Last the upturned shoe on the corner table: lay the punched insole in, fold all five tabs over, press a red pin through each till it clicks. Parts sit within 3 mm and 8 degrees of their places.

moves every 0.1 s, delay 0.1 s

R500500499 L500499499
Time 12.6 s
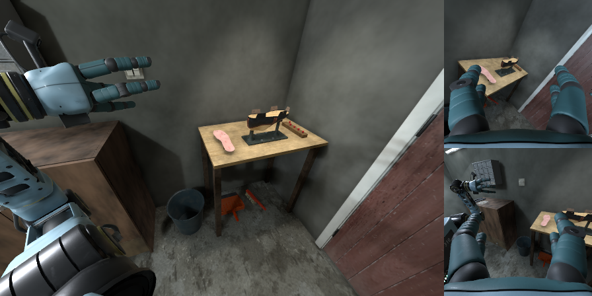C534 R570520283427507568568506573112t519434631i519566631m481566631r481434631e603589226 L455515329563507578572457446112t519566631i519434631m481434631r481566631e400582303 E534534

R500497499 L500497499
R500492499e500493500 L500492498e500493500
R500484498e500484500 L500484498e500485500
R500475498e500476500 L500475498e500476500
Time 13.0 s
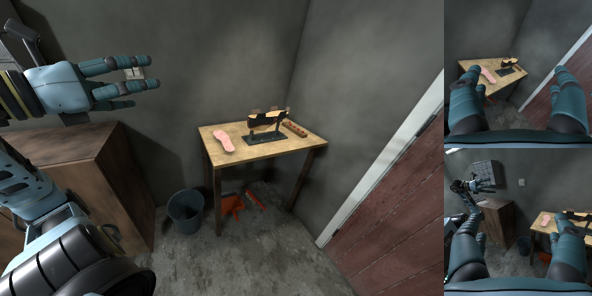C534 R570519283427507568568506573112t519434631i519566631m481566631r481434631e603589226 L455515329563507578572457446112t519566631i519434631m481434631r481566631e400582303 E534534

R500468498e501469501 L500467498e499468501
R500464498e502465502 L500464499e498464501
R500466499e501467501 L500465499e499466501
R500467499e501468501 L500467499e499468500
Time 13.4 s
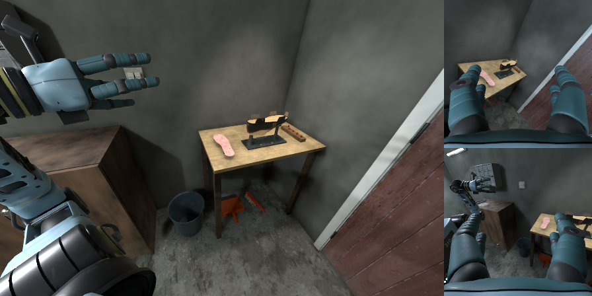C534 R570518283427507568568506573112t519434631i519566631m481566631r481434631e604589226 L455514329563507578572457446112t519566631i519434631m481434631r481566631e400582304 E534534

R500469499e500470500 L500469498e500470500
R500469498e500470500 L500470498e500471500
R500470498e500471500 L500470498e500471500
R500472498e499472500 L500471498e501473500
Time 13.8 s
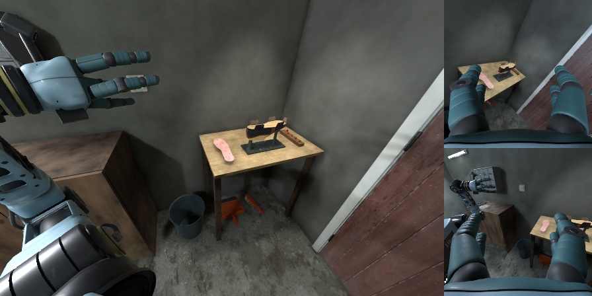C534 R570518283427507568568506573112t519434631i519566631m481566631r481434631e604589227 L455513329563507578572457446112t519566631i519434631m481434631r481566631e399581304 E534534

R500472498e499472499 L500471499e501473499
R499474499e498474498 L500474499e502476499
R499479499e498479498 L500480499e502482498
L499488498
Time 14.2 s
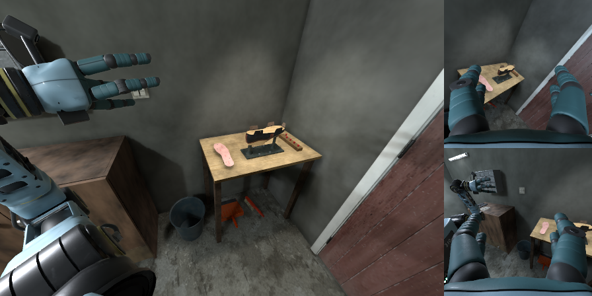C534 R570519283427507568568506573112t519434631i519566631m481566631r481434631e604589226 L455514329563507578572457446112t519566631i519434631m481434631r481566631e400582303 E534534

hold
hold
L500498499
hold
R500499498
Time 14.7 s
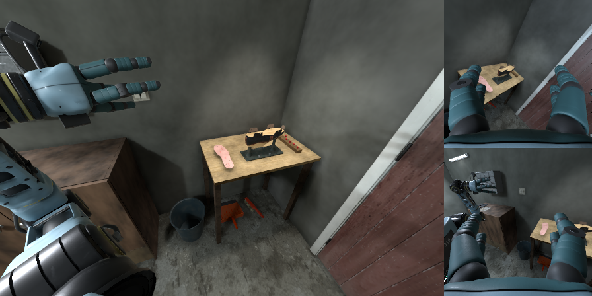C534 R570520283427507568568506573112t519434631i519566631m481566631r481434631e603589226 L455515329563507578572457446112t519566631i519434631m481434631r481566631e400582303 E534534

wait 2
L501500500
L503502505498500500500
L505506512496500501500e503502503
L509511520493499501500e506503507
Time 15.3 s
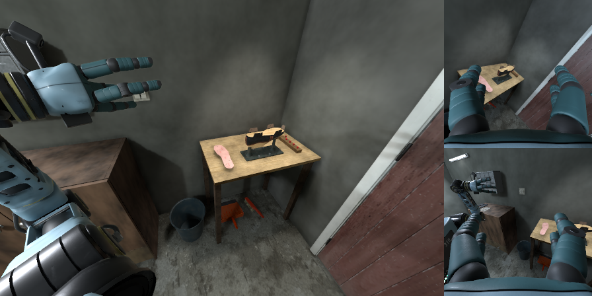C534 R570520283427507568568506573112t519434631i519566631m481566631r481434631e603589226 L456515330563508578572457446112t519566631i519434631m481434631r481566631e400582303 E534534

L513517528491499502500e508505508
L519524535489499503500e510506509
L524531541487499504500e512507510
L530539544486499506500e515508512
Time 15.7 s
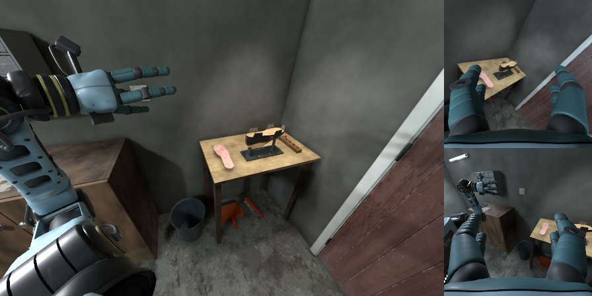C534 R570520283427507568568506573112t519434631i519566631m481566631r481434631e603589226 L460521339562517577574453451112t519566631i519434631m481434631r481566631e402583305 E534534

L537547545485499508500e517509513
L543555544484499510500e519509514
L549562540485499512500e521510514
L554568534486500515500e523510515
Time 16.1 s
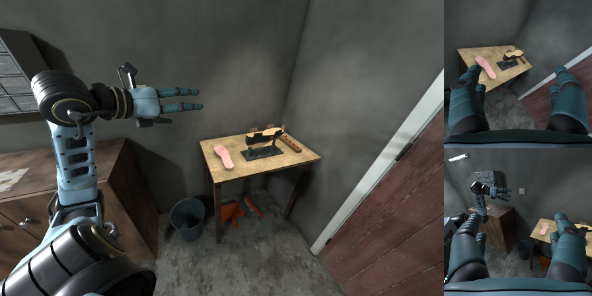C534 R570520283427507568568506573112t519434631i519566631m481566631r481434631e603589226 L471536353559534573578452459112t519566631i519434631m481434631r481566631e407586309 E534534

L557574526487501517500e524510514
L558577518489502519500e525510514
L558578509492503520500e525510512
L556577501494504521500e524510512
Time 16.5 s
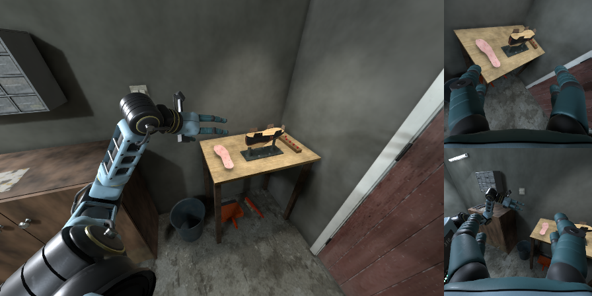C534 R570520283427507568568506573112t519434631i519566631m481566631r481434631e603589226 L488559362551554567586462465112t519566631i519434631m481434631r481566631e414589313 E534534

L552574494497505521500e523508510
L547570488498506520500
L541564485500507519500
L534557482501507517500
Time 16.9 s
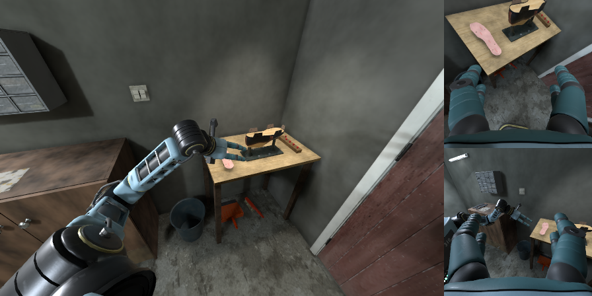C534 R570520283427507568568506573112t519434631i519566631m481566631r481434631e603589226 L504582361541567562590480462112t519566631i519434631m481434631r481566631e421592316 E534534

L528549482502507515500e515505505
L522540483502506512500e511503504
L516530486502505509500e509501504
L510521489502504506500
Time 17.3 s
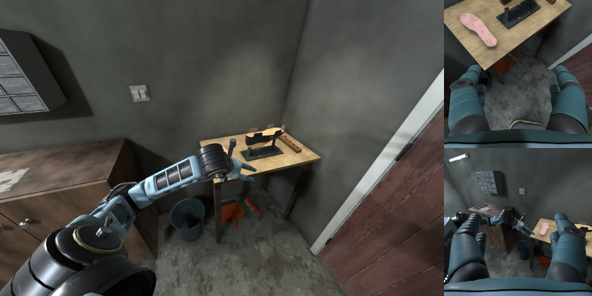C534 R570520283427507568568506573112t519434631i519566631m481566631r481434631e603589226 L512598356534572561590495456112t519566631i519434631m481434631r481566631e426594318 E534534

L506512493
hold
hold
hold
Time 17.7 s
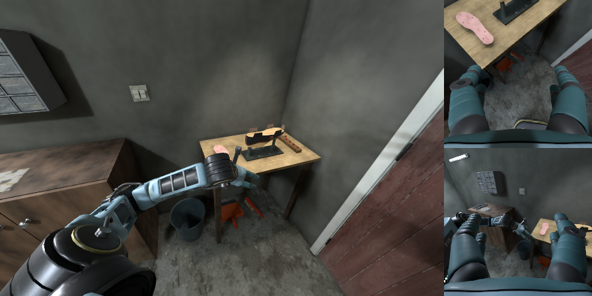C534 R570520283427507568568506573112t519434631i519566631m481566631r481434631e603589226 L515602354532572562589500454112t519566631i519434631m481434631r481566631e427594318 E534534

hold
hold
L499499499
L498499498
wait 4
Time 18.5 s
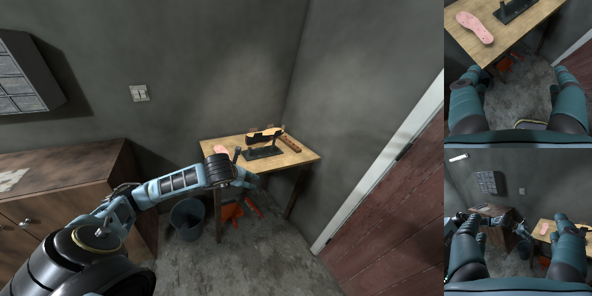C534 R570520283427507568568506573112t519434631i519566631m481566631r481434631e603589226 L514602354532572561589500454112t519566631i519434631m481434631r481566631e427594318 E534534

hold
R497501502499501499500
R491505509495503497500
R483512520490506494500e509487496
R476522532484510491500e514479494
R473534541480515488500e518473490
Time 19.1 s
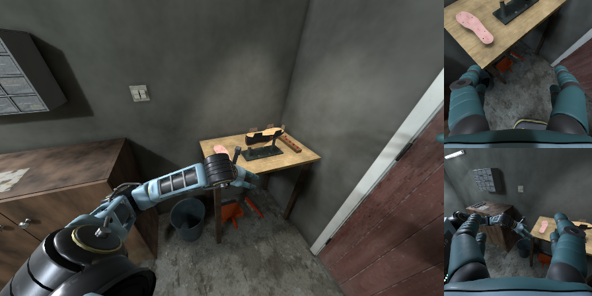C534 R568521285429512569570507571112t519434631i519566631m481566631r481434631e604588226 L514602354532572561589500454112t519566631i519434631m481434631r481566631e427594318 E534534

R475548546477520486500e519468488
R483561546477525485500e520465482
R495571542478528484500e519464479
R508577535480529484500e518465476
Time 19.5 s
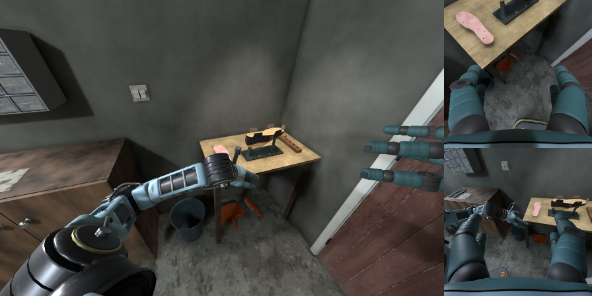C534 R560534299445537575583512555112t519434631i519566631m481566631r481434631e609579223 L514601354532572561589500454112t519566631i519434631m481434631r481566631e427594318 E534534

R520577527483528486500e516467474 L500499499
R528572518487526488500e512471475
R531562510490523490500e510477476
R528549503493518492500e507482480
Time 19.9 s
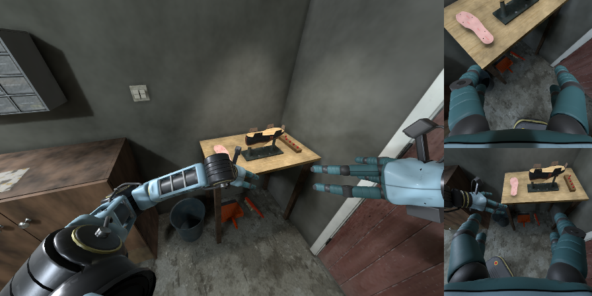C534 R565558310475558577596506527112t519434631i519566631m481566631r481434631e615569215 L514601354532572561589500454112t519566631i519434631m481434631r481566631e427594318 E534534

R521533499495512495500e504488486
R512518498497507497500
hold
hold
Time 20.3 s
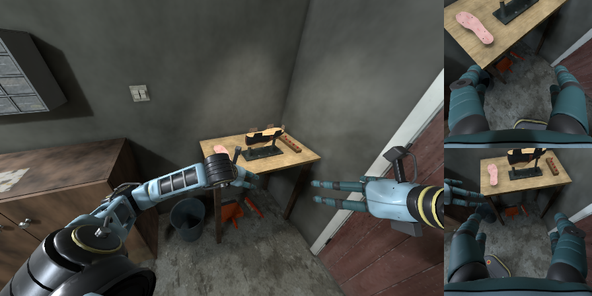C534 R572571311491564576599501511112t519434631i519566631m481566631r481434631e616564210 L514602354533572561589500454112t519566631i519434631m481434631r481566631e427594318 E534534

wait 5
R499499498
hold
hold
hold
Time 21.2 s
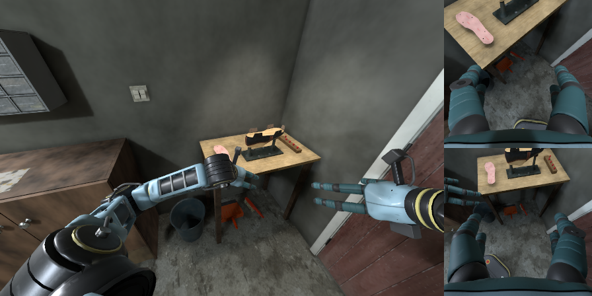C534 R573572310493565576600500509112t519434631i519566631m481566631r481434631e616564210 L514602354532572561589500454112t519566631i519434631m481434631r481566631e427594318 E534534

hold
R499499499e498515505
Re492533514
Re486548521
Re478557526
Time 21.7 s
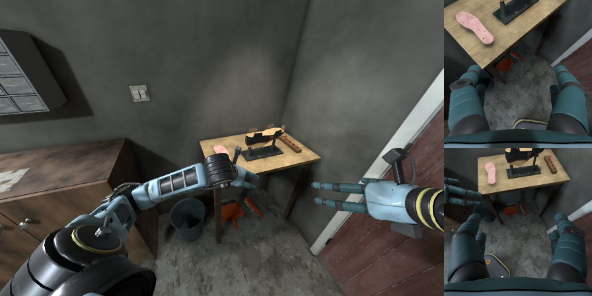C534 R573571310492565576600500510112t519434631i519566631m481566631r481434631e616567211 L514602354532572561589500454112t519566631i519434631m481434631r481566631e427594318 E534534

Re471560529
Re463560532
Re455558534
Re448554536
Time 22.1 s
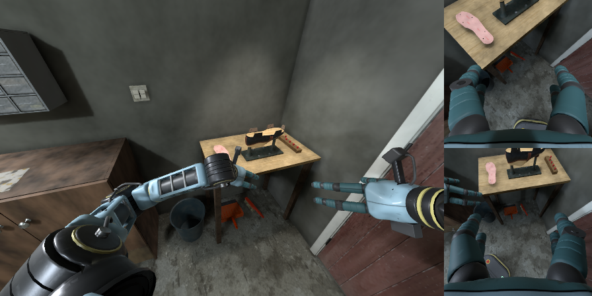C534 R573571310492565576599500510112t519434631i519566631m481566631r481434631e608584219 L514602354532572561589500454112t519566631i519434631m481434631r481566631e427594318 E534534

Re441548537
Re438540536
Re450527528
hold
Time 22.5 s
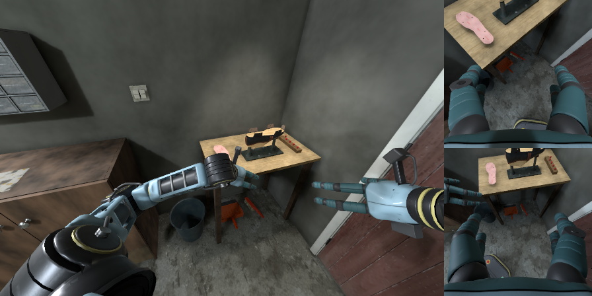C534 R573571310492564576599501510112t519434631i519566631m481566631r481434631e592600230 L514602354532572561589500454112t519566631i519434631m481434631r481566631e427594318 E534534

hold
hold
hold
hold
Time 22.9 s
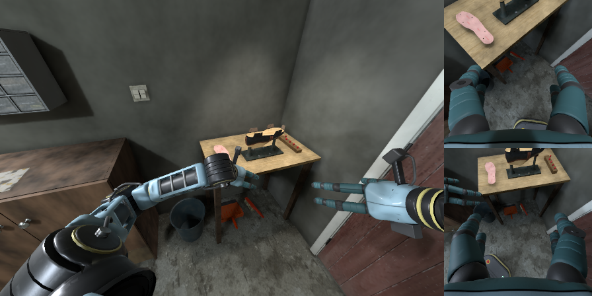C534 R573571310492565576600500510112t519434631i519566631m481566631r481434631e584604235 L515602354532572561589500454112t519566631i519434631m481434631r481566631e427594318 E534534

R500499499
B502499502
B507497505
B513495510
B520493515
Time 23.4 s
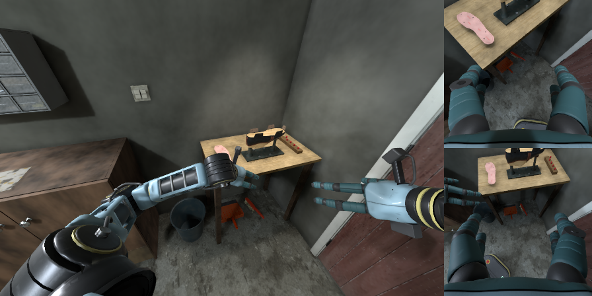C534 R573571311493565576600500510112t519434631i519566631m481566631r481434631e585604235 L515601354533572561589499454112t519566631i519434631m481434631r481566631e428594318 E534534

R502501500 B526491520
B532489524
B536487527
B541486531
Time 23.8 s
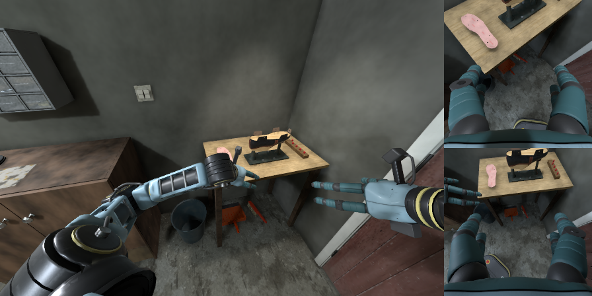C534 R573571311493565576600500510112t519434631i519566631m481566631r481434631e583603233 L515602354533572561589500454112t519566631i519434631m481434631r481566631e427594318 E534534

B546484535
B551483538
B554482541
B557481543
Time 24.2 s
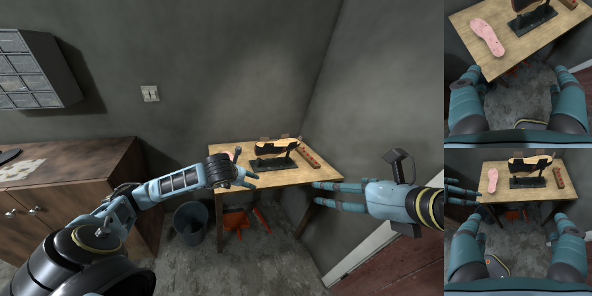C534 R573571311493565576600500510112t519434631i519566631m481566631r481434631e582604232 L515602354533572561589500454112t519566631i519434631m481434631r481566631e427594318 E534534

B560480545
B562479547
B563479548
B564479548
